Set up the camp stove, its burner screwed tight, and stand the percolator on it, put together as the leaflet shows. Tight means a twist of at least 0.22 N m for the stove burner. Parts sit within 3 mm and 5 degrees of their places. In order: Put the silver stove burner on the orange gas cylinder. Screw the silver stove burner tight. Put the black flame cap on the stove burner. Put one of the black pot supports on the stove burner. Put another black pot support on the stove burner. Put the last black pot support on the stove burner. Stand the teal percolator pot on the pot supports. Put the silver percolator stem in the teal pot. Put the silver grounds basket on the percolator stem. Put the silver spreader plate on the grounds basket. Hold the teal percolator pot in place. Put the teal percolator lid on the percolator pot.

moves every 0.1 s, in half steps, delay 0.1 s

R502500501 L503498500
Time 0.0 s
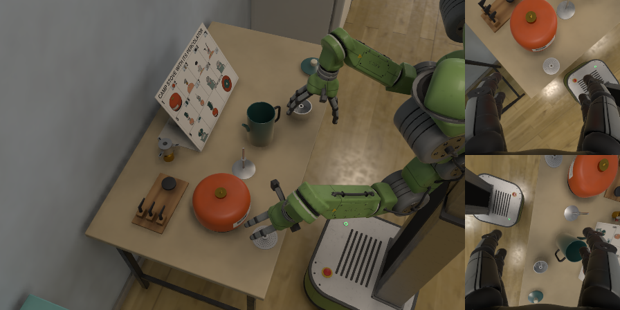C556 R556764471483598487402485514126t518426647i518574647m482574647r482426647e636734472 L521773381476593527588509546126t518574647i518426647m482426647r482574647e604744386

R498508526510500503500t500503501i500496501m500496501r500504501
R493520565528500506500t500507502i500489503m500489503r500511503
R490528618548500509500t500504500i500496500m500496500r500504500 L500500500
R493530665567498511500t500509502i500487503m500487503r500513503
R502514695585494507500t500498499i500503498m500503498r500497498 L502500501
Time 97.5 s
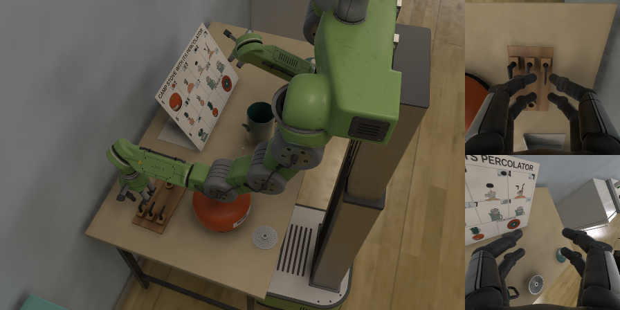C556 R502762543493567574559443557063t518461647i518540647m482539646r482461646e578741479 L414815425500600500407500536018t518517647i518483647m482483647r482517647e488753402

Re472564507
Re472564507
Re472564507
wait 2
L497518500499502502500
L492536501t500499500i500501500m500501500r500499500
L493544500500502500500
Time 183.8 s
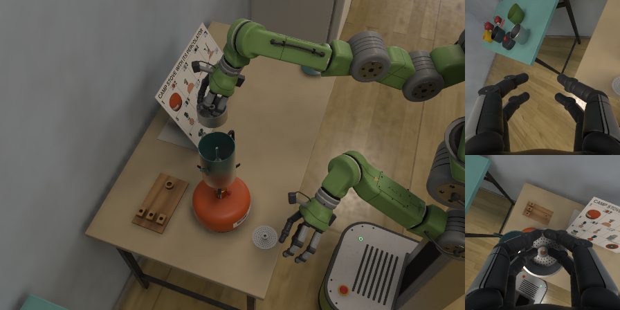C556 R476724439455589496490499599003t518491645i518510644m482516646r482485646e580687447 L530761356448567448491557582045t519531646i518470646m482470647r482530647e630740355

R533526437500490500500t500505498i500492497
R523516460500494500500i500495498m500486495r500514495
R513508482t500497501i500504501m500495498r500505498
R506502495
hold
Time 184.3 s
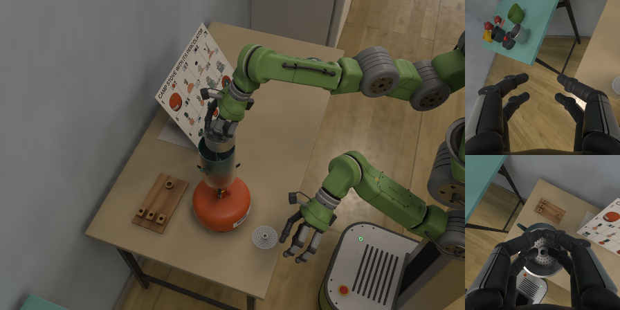C556 R481728427455589493483499599000t518493644i518507644m482515646r482486647e583692443 L531761356448567448491557582045t519531646i518470646m482470647r482530647e630740355

Rt500502499i500497499m500489496r500510496
Rt500506498i500492497m500485495r500514495
Rt500505498
R506498502i500495498m500486495r500514495
R505498504t500497501i500504501m500495498r500506498
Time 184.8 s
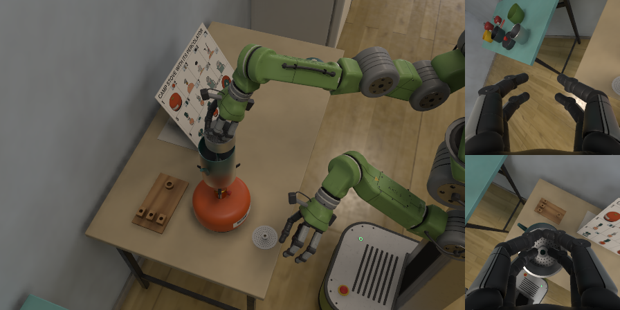C556 R481728427455589493483499599000t518494644i518507643m482515646r482485647e583692443 L531761356448567448491557582045t519531646i518470646m482470647r482530647e630740355

hold
R503496502r500506498
Rt500502499i500497499m500490496r500510496
Rt500506497i500492497m500485494r500514494
hold
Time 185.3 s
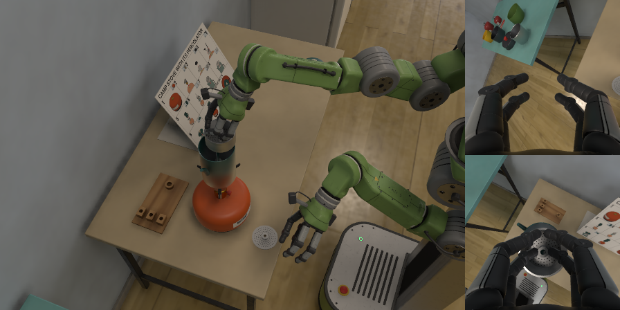C556 R482728427456589493483499599000t518493645i518508644m482515646r482485647e583692443 L530761356448567448491557582045t519531646i518470646m482470647r482530647e630740355

R500502497t500503499i500495498m500486495
R489512492499498502500t500497502i500504502m500495499r500505499
R486520489
R492522494t500498501m500494498r500505498
R498520499t500502499i500497499m500489496r500510496
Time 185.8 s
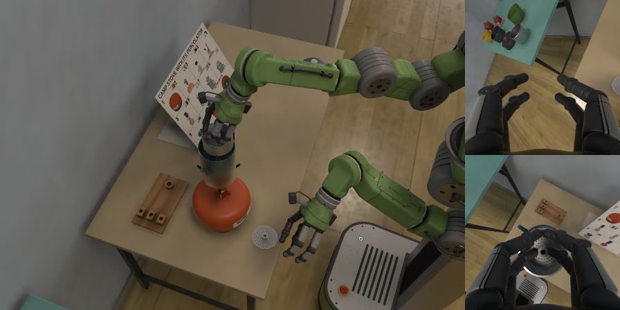C556 R479732425455589492482500598002t518492645i518510645m482516647r482485647e582693442 L530761356448567448491557582045t519531646i518470646m482470647r482530647e630740355

R503520502t500505497i500492496m500486494r500514494
R506526502m500486494
R504536501
R503546500t500497501i500504501m500495498r500505498
R502550501i500504502m500495499
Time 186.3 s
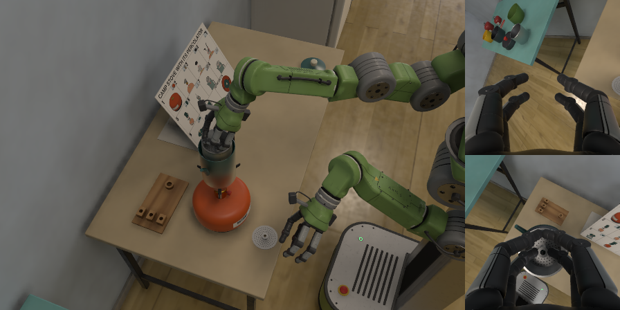C556 R479740425455589492482500598000t518494644i518506643m482515646r482486646e582698442 L531761356448567448491557582045t519531646i518470646m482470647r482530647e630740355

R502538501
R503518502t500502499i500497499m500490496r500510496
Rt500506498i500492497m500485494r500514495
hold
R504496501i500495498r500514495
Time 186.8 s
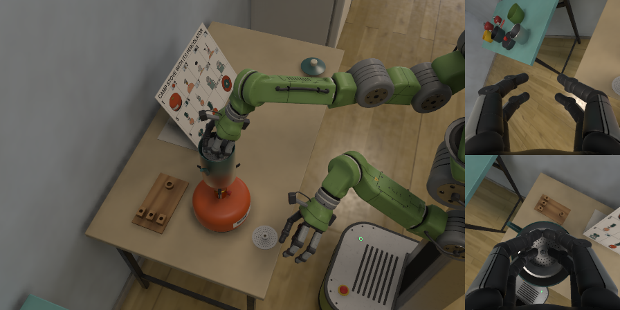C556 R479747425455589492482500598000t518494644i518507644m482515646r482486646e583702442 L530761356448567448491557582045t519531646i518470646m482470647r482530647e630740355

Rt500497501i500504501m500495498r500505498
hold
R502500501
R502502501t500502499i500497499m500489496r500511496
R502502501t500506498i500492497m500485495r500515495
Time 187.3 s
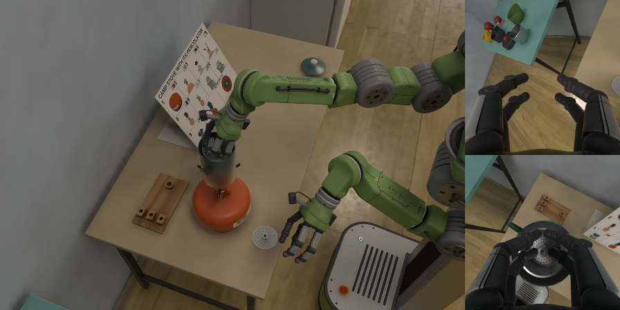C556 R479747425455589492482500598003t518491645i518510644m482516646r482485646e583702442 L530761356448567448491557582045t519531646i518470646m482470647r482530647e630740355

Rt500504499i500494498m500488496r500512496
Rt500496501i500503501m500494498r500505498
R503498502t500490502i500509503m500501500r500499500
Rt500489502i500511503m500503500r500497500
Rm500503500r500497500
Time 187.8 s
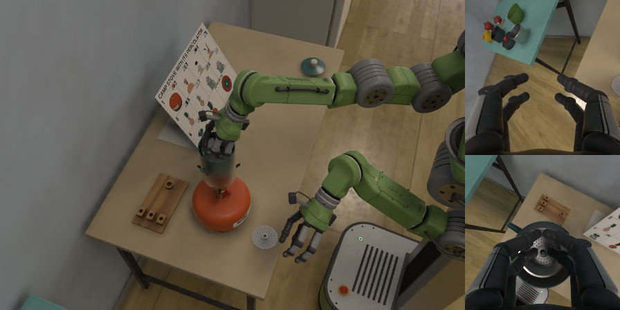C556 R478747425455589492482500598008t518487646i518512645m482516647r482484647e582702443 L531761356448567448491557582045t519531646i518470646m482470647r482530647e630740355

hold
hold
hold
hold
Re490530500
hold
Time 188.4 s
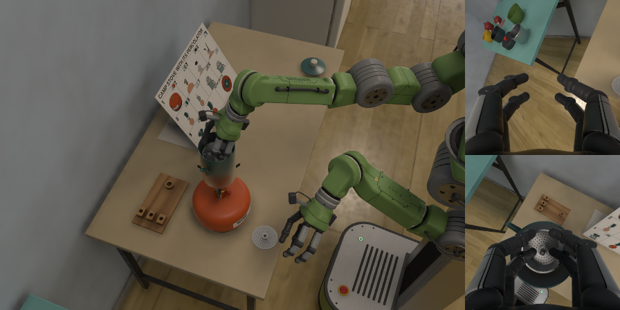C556 R478747425455589492482500598020t518482647i518518647m482518647r482482647e582702442 L531761356448567448491557582045t519531646i518470646m482470647r482530647e630740355

R503500500
hold
hold
R503498502
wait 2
R504494501 L502502504
R504472501 L500518513504500501500
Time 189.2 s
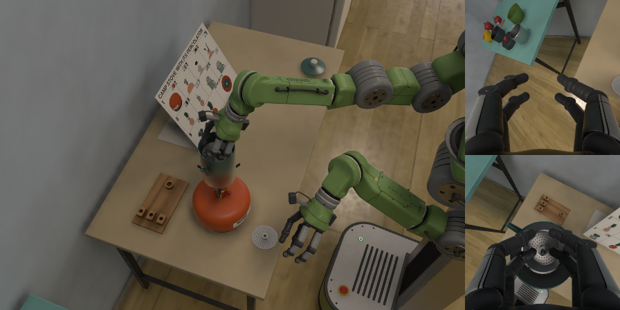C556 R478748425455589492482500598020t518482647i518518647m482519647r482482647e582703442 L530761356448567448491557582045t519531646i518470646m482470647r482530647e630740355

R506448502t500499500i500501500 L496536525511502498500t500499500i500501500m500501500r500499500
R516434505497498500500 L493558540517504498500t500497500i500505499m500506499r500495499
R536434509496496502500t500498500i500502500m500502500r500498500 L488574552522506497500t500499500i500502500m500501500r500499500
R565452517494492505500 L486582558525508497500t500497499i500504499m500505499r500495499
R595476524490488507500t500498500i500502500m500503500r500497500 L487586560525508497500t500501500i500499500m500499500r500501500
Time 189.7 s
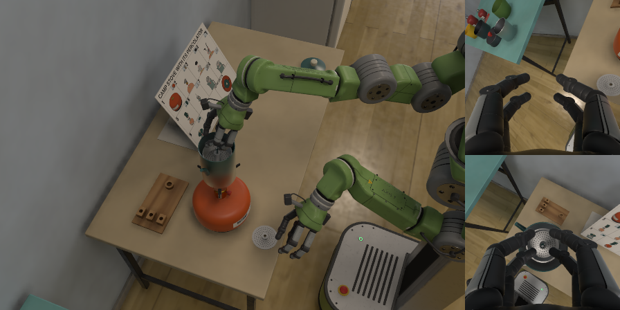C556 R483734426454588490480501598023t518481647i518519647m482519647r482481647e588701445 L528776365448575459495545589041t519529646i518472646m482473646r482528646e628743356

R612504527490484507500t500498500i500503500 L488588562527508498500t500500501
R615524527490484507500t500497500m500502500r500498500 L488588562527508498500t500499501i500500501m500499501r500501501
R613536526491486506500t500497500i500503500m500502500r500498500 L487588560527508498500t500497499i500505499m500505499r500495499
R611542526491488506500m500502500r500498500 L484590561527508498500t500498500i500501501m500501501r500499501
R608544527491488506500t500498500i500503500m500503500r500497500 L485590559527508498500
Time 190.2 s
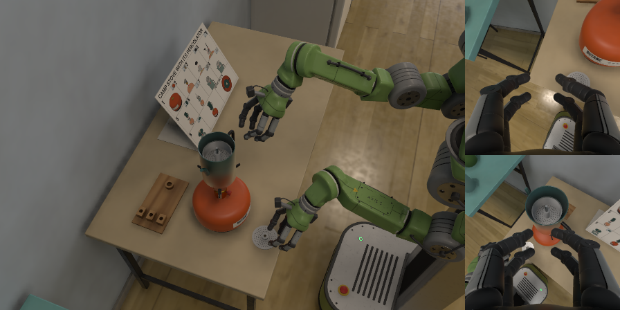C556 R509737432449583477469507595029t518477647i518522647m482522647r482478647e612715451 L524797380448583478501526596038t519527646i518473646m482473646r482527646e625747357

R609548525492486507500t500498500 L486588558527508498500t500501501i500499501m500499501r500501501
R610548523492486507500t500497500i500503500m500503500r500497500 L487580553524508498500t500499500
R610548523491486508500 L489568544521508499500
R610546523491486508500t500497500i500503500m500503500r500497500 L493548532516506499500t500499500
R609546525491488508500 L496530522510504500500
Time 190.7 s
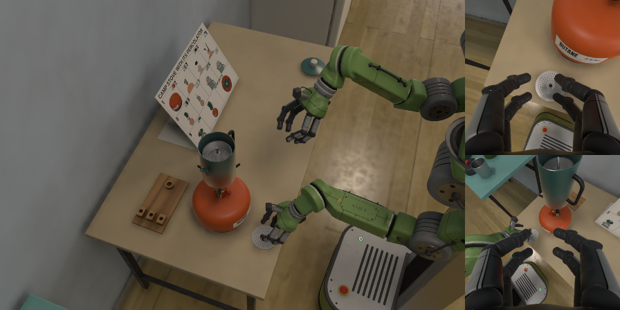C556 R540749439445575464457511589037t518474647i518526647m482526647r482474647e648735455 L520821396450587501508504600036t519526647i518474647m482474647r482526647e618754361

R606548525492488507500t500497500i500503500m500503500r500497500 L499514512507502500500
R599544522492490507500
R579534515492492507500i500502500m500502500r500498500 L501500498
R560526510496492505500t500499500m500502500r500498500
R541518509498494503500
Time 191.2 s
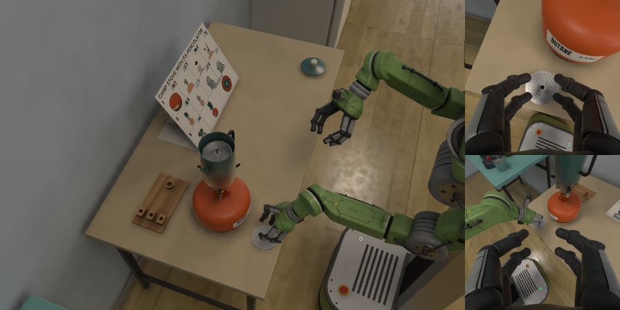C556 R564759444443568454448513585043t518470647i518530647m482529647r482471647e671738447 L519824398450586505509500600036t519526647i518474647m482474647r482526647e618754361

R526512505
R513508502
Re484566505 Le505536496
R503500500
hold
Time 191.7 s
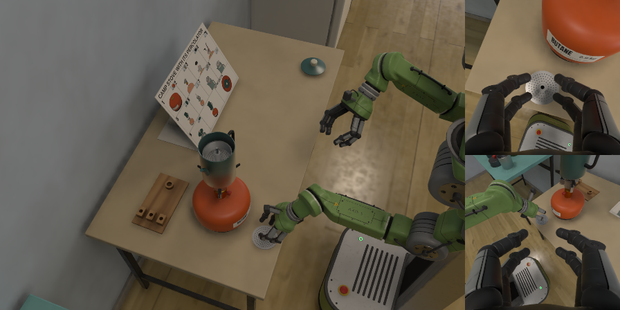C556 R569762445443567453447513583044t518470647i518530647m482530647r482470647e673740445 L519824398450586505509500600036t519526647i518474647m482474647r482526647e619759361

hold
hold
hold
R498500499
hold
hold
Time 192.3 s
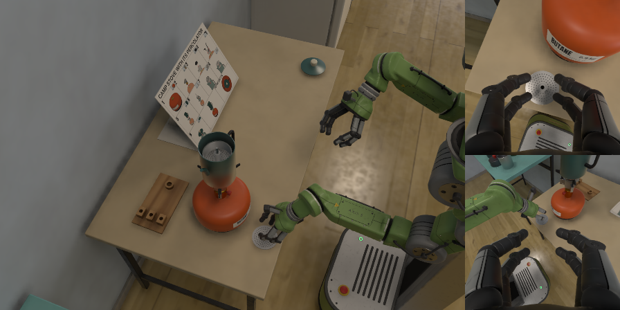C556 R569762445443567453447513583044t518470647i518530647m482530647r482470647e673740445 L519824398450586505509500600036t519526647i518474647m482474647r482526647e619759361

hold
R501500498 L492526501i500501500
L483552502t500499500m500502500r500499500
L480556503i500502500r500498500
L483548502t500497500i500503500m500504500r500496500
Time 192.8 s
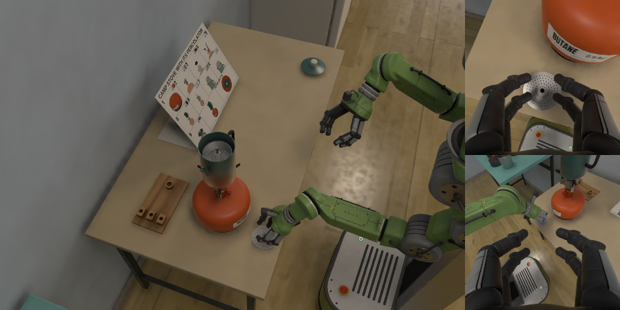C556 R569762445443567453447513583044t518470647i518530647m482530647r482470647e673740445 L517831398450587505509500600035t519525647i518474647m482475647r482526647e616760362

L490530500t500492500i500508500m500508500r500491500
L498510499499500502500t500490500i500509500m500509500r500491500
L501500498t500496499i500507498m500507498r500493498
Lt500493497i500512496m500513496r500488496
Lt500492496i500513495m500514494r500486494
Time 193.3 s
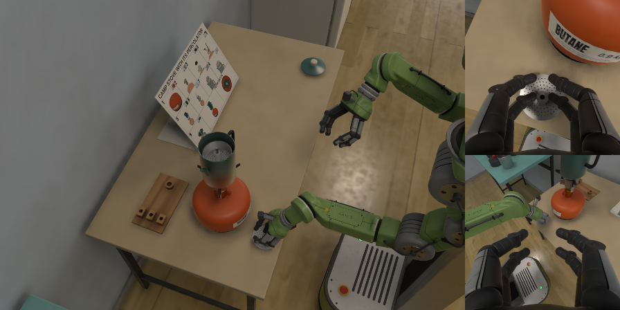C556 R569762445443567453447513583044t518470647i518530647m482530647r482470647e673740445 L515837399450586504509500600014t519516646i518485645m482483646r482517646e613762364

L500500500m500514495
Lt500496499i500505498r500487495
Lt500499500
hold
hold
hold
L502502501
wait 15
L501480498
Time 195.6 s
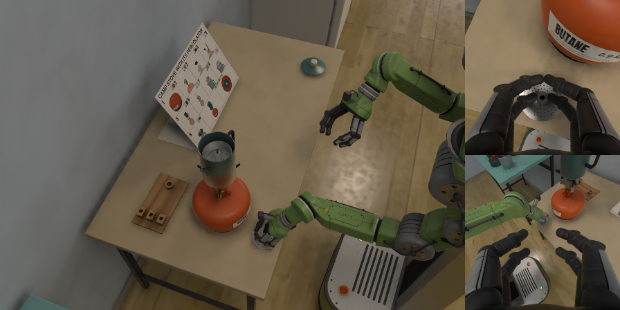C556 R569762445443567453447513583044t518470647i518530647m482530647r482470647e673740445 L515837399450586504509500600000t519509643i518494642m482484646r482517646e613762364

L501458498
L500442500
L500438500
L500424500
L500414500
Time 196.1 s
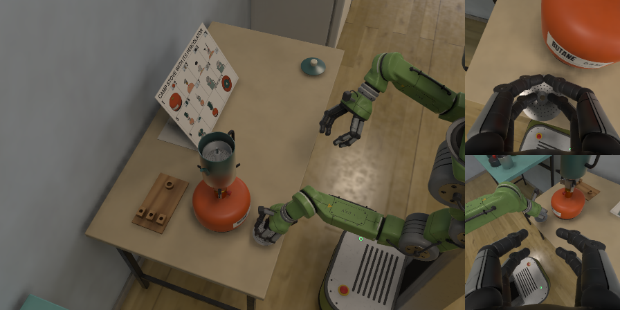C556 R569762445443567453447513583044t518470647i518530647m482530647r482470647e673740445 L515824399450586504509500600000t519509643i518494642m482484646r482517646e615759362

L500424500
L500444500
L500470500
hold
hold
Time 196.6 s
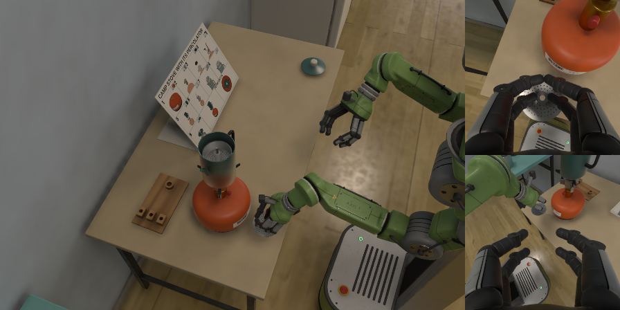C556 R569762445443567453447513583044t518470647i518530647m482530647r482470647e673740445 L515809399450586504509500600000t519509643i518494642m482484646r482517646e616757362

hold
hold
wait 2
B500498500
B500496500
B501495500
